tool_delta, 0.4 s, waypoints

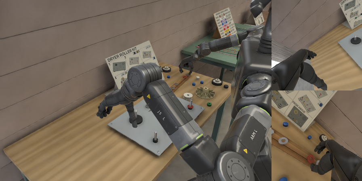R 357 721 1422, 0 100 0, -81 -1 59, 45, tips 15 17 124, 24 77 126, 6 77 125, -10 40 66, -21 39 60. L -55 469 585, 0 100 0, 82 0 -57, 96, tips 15 12 123, 21 -106 124, 4 -106 125, -13 -107 122, -28 -104 102. Base. Camera 774, 0 52 85, 100 1 0

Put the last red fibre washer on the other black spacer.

R502500526501500500493t500504500i500495499m500496500r499500500l500500500 L500500500500500500500 B500500500
